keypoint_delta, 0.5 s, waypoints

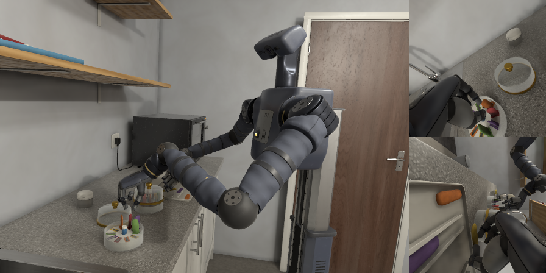R -169 429 1203, -62 74 -25, 27 -10 -96, 7, tips 18 31 106, 18 61 109, 6 44 68, -10 40 60, -21 40 55. L -229 355 836, -9 100 2, 100 9 2, 4, tips 15 -33 125, 16 -60 126, 7 -44 71, -10 -41 65, -22 -40 58. Base. Camera 463, 1 13 99, 100 -5 0

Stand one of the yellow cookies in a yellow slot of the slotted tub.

R482433457544531511525526523t500502498i501495498m500501498r499501498l500500499 L520462513487498518481492536t500503500i499497500m500500503r500501501l501501502 B500500500
